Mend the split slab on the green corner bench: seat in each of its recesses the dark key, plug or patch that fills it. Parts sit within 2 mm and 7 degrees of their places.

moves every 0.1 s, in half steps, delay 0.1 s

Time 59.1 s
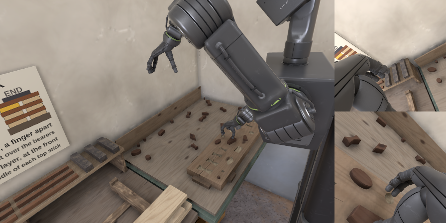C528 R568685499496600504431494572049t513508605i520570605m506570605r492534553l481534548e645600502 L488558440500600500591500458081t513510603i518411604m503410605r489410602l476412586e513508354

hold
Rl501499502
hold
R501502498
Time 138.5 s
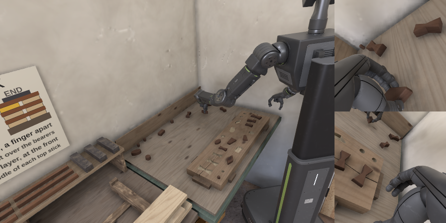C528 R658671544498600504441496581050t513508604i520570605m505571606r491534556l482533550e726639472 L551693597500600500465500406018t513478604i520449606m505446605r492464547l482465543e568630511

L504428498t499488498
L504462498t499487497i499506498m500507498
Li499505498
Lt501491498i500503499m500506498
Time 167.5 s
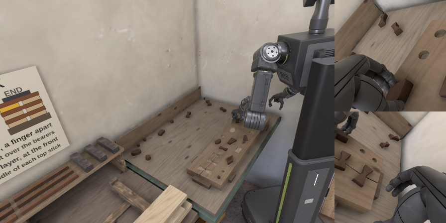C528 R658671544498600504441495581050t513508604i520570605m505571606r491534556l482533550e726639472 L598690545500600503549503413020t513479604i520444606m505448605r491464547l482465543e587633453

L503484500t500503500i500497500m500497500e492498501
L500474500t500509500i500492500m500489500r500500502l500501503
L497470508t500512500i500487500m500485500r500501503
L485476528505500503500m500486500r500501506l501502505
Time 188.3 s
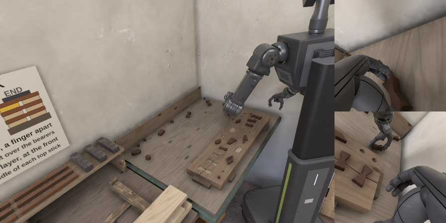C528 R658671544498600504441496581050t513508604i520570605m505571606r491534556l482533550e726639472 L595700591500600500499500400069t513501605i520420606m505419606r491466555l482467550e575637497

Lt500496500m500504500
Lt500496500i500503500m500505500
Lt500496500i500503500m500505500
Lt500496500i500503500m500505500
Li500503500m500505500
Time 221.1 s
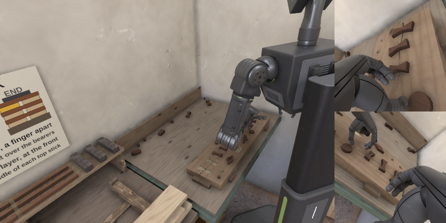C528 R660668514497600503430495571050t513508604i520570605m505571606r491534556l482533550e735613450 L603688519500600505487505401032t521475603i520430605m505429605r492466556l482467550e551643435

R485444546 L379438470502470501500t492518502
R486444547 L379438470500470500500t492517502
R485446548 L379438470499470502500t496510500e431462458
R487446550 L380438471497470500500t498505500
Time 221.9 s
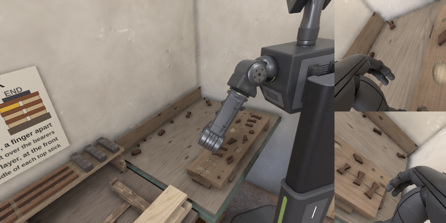C528 R656650530497600503430496571050t513508604i520570605m505571606r491534556l482533550e734614470 L563668510499600505521505402050t513492604i520430605m505429605r492466556l482467550e529631420

R494474523 L380438471499470502500
R496484512 L383438471497470500500e437428467
L388440471499472502500
L404448476500476500500
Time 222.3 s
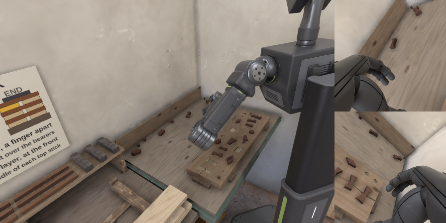C528 R654645535497600503430496571050t513508604i520570605m505571606r491534556l482533550e733615476 L543658506499600504538504407050t512492604i520430605m505429605r492466556l482467550e519621414

L425460481500480500500
L455476487
L479488492
hold
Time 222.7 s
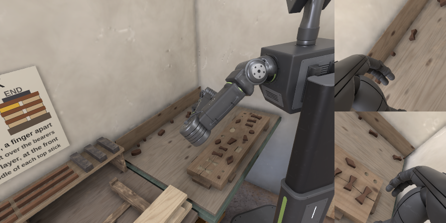C528 R654645535497600503430496571050t513508604i520570605m505571606r491534556l482533550e733615476 L529650502499600504549504413050t512492604i520430605m505429605r492466556l482467550e512611410

hold
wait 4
L502498497
hold
hold
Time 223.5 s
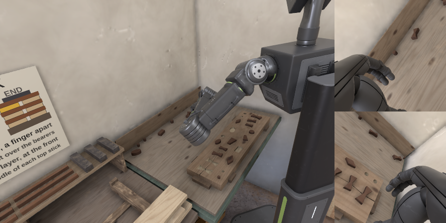C528 R654645535497600503430495571050t513508604i520570605m505571606r491534556l482533550e733615476 L528650502498600504549504413050t512492604i520430605m505429605r492466556l482467550e512611409

R500498497
hold
hold
B500502495
B500509481
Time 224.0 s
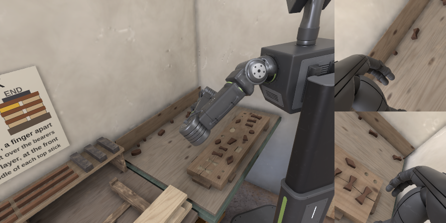C528 R654645535497600503430495571050t513508604i520570605m505571606r491534556l482533550e733615476 L528650502498600504549504413050t512492604i520430605m505429605r492466556l482467550e512611409

B500518462
B501524449
B501525447
B500520456
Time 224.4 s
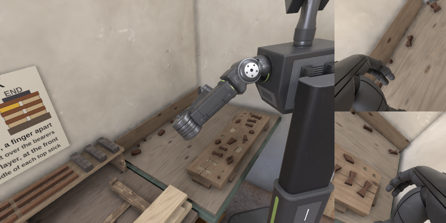C528 R658645530497600504438495578050t513508604i520570605m505571606r491534556l482533550e730615464 L530649511498600504539504408050t512492604i520430605m505429605r492466556l482467550e505610418

B500512474
R507502500
hold
hold
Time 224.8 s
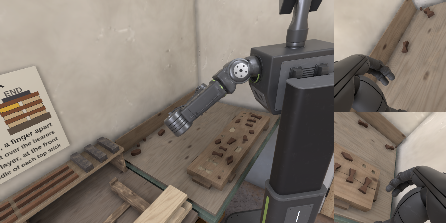C528 R659645526498600504443496582050t513508604i520570605m505571606r491534556l482533550e727615454 L530650516499600504533504406050t512492604i520430605m505429605r492466556l482467550e498611428

hold
hold
hold
hold
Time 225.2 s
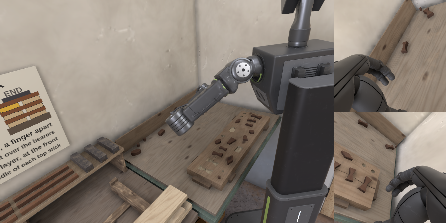C528 R660645527498600504443495582050t513508604i520570605m505571606r491534556l482533550e727615454 L530650516499600504533504406050t512492604i520430605m505429605r492466556l482467550e499611427

hold
hold
R501504498 L501504498
R500516497e500516500 L500516497e500516500
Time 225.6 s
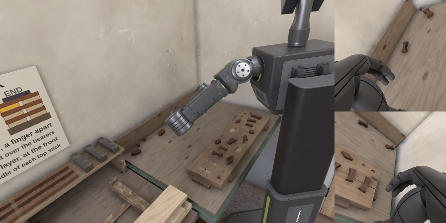C528 R660645527498600504443495582050t513508604i520570605m505571606r491534556l482533550e727615454 L530650516499600504533504406050t512492604i520430605m505429605r492466556l482467550e499611427

R500532497e500534500 L500532497e500534500
R500550497e500550500 L500550497e500550500
R501562498e498558496 L501562498e504558498
R501562498e498556496 L501562498e503558500
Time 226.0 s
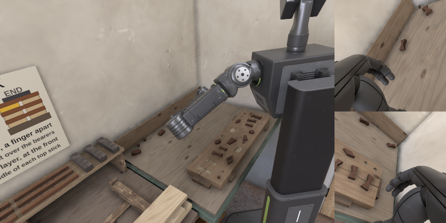C528 R660650526498600504443495582050t513508604i520570605m505571606r491534556l482533550e727619454 L530654516499600504533504406050t512492604i520430605m505429605r492466556l482467550e499615427

R501558498e500554497 L501558498e503556500
R500552497e500552500 L500552497e500552500
R500552497e500552500 L500550497e500552500
R500552497e500552500 L500552497e500552500
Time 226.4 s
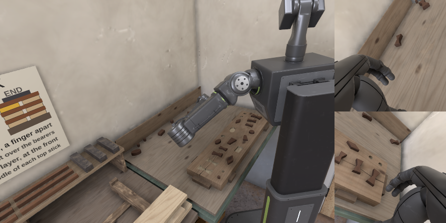C528 R660661526498600504443495582050t513508604i520570605m505571606r491534556l482533550e727629454 L530666516499600504533504406050t512492604i520430605m505429605r492466556l482467550e499625427

R501550498e500552500 L501550498e500552500
R501546498e500550503 L501546498e499550502
R501534498e504544505 L501534498e495544504
Re504528505
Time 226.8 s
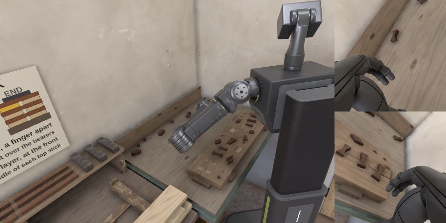C528 R660669526498600504443496582050t513508604i520570605m505571606r491534556l482533550e727638454 L530674516499600504533504406050t512492604i520430605m505429605r492466556l482467550e499633427

hold
hold
hold
L477504498501490498500t500498500i500502500m500501500
L455506497501478498500t500495500i500505500m500505500
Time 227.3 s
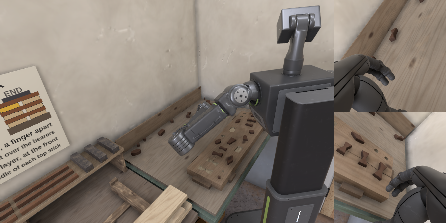C528 R660671526498600504443495582050t513508604i520570605m505571606r491534556l482533550e727641455 L530676516499600504533504406050t512492604i520430605m505429605r492466556l482467550e498637427

L432510498501468496500
L424512497501462496500t500495500i500503500m500502500
L416512497502460494500t501479496i499510499m500509498r500500498l500500499
L415512496503458495500t500495499i499502500m500503499r500500499l500501500
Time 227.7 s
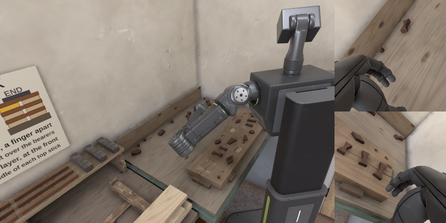C528 R660671526498600504443495582050t513508604i520570605m505571606r491534556l482533550e727641454 L521677516501600504547503412041t513487604i520435605m505433605r492466556l482467550e499637424

L414512497503458495500t500503500i500499500m501500500r500500501l500500501e511510488
L414514497502458497500i500495501r500500501l500500501e509510494
L414514497502458497500e510512500
L415514496504458498500e510514503
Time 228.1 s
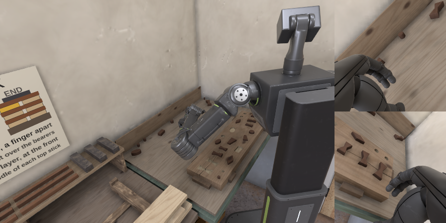C528 R660671526498600504443495582050t513508604i520570605m505571606r491534556l482533550e727641454 L507679516503600506567503426036t513484604i520436605m505435605r492466556l482467550e501639422

L416512497504458498500
L416512497504458498500
L415512498505458496500
L416512497505458496500
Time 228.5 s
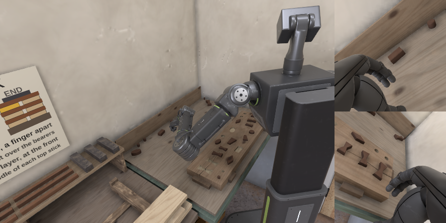C528 R660671526498600504443495582050t513508604i520570605m505571606r491534556l482533550e727641454 L494682516503600508582502442039t513487604i520435605m506435605r492466556l482467550e503641423

L416512497506458499500
L415512496506458499500e503510524
L415512496506458499500
L416512497506460499500
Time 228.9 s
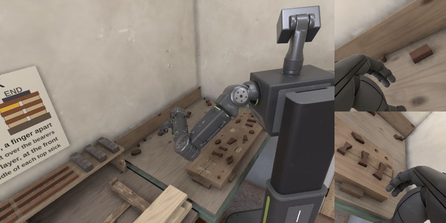C528 R660671526498600504443495582050t513508604i520570605m505571606r491534556l482533550e727641454 L477684516503599513594502467039t513487604i520435605m506435605r492466556l482467550e504644426

L416512497506460499500
L416512497506458499500
L418512498506458499500
L418512498506458502500
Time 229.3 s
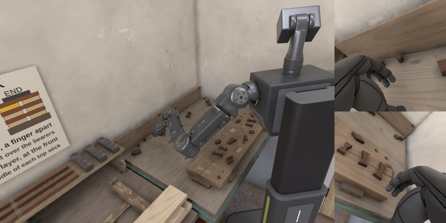C528 R660671526498600504443495582050t513508604i520570605m505571606r491534556l482533550e727641454 L463687516501599516600501491039t513487604i520435605m506435605r492466556l482467550e504646432

L418512498506458502500
L416512497506458502500e492496556
L416512497506458502500
L416512497506460502500
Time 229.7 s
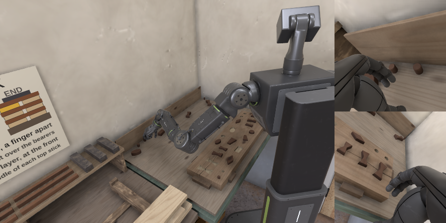C528 R660671527498600504443495582050t513508604i520570605m505571606r491534556l482533550e727641454 L448689516497598519599500515039t513487604i520435605m506435605r492466556l482467550e504647441

L418514498505460503500
L422514499505462503500
L434514500505466503500
L450514498503474502500
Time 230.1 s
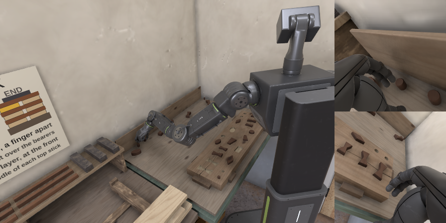C528 R660671526498600504443495582050t513508604i520570605m505571606r491534556l482533550e727641454 L434692515492597521592500538039t513487604i520435605m506435605r492466556l482467550e503644453

L470510498503484502500
L486504500500492503500
hold
hold
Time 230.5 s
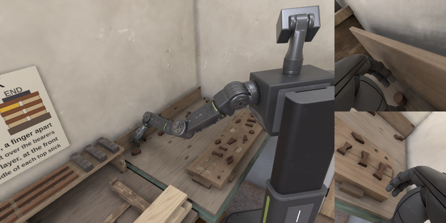C528 R660671527498600504443496582050t513508604i520570605m505571606r491534556l482533550e727641454 L427694515489597521587499549039t513487604i520435605m506435605r492466556l482467550e503642461

hold
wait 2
L502496497
hold
hold
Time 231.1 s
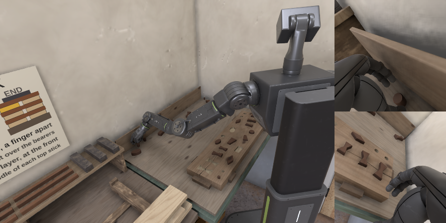C528 R660671526498600504443496582050t513508604i520570605m505571606r491534556l482533550e727641454 L427694516488597521587500549039t513487604i520435605m506435605r492466556l482467550e503642461

hold
L501516498t500497500i500503500m500502500
L502534497t500495500i500505500m500504500
L502538497i500505500m500504500
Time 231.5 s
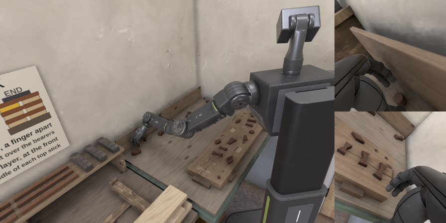C528 R660671526498600504443496582050t513508604i520570605m505571606r491534556l482533550e727641454 L427695515488597521587500549037t513486604i520436605m506435605r492466556l482467550e503642461

L502526497t500496500i500505500m500504500
Lt500496500i500505500m500504500
Li500505500m500504500
Lt500497500i500505500m500504500
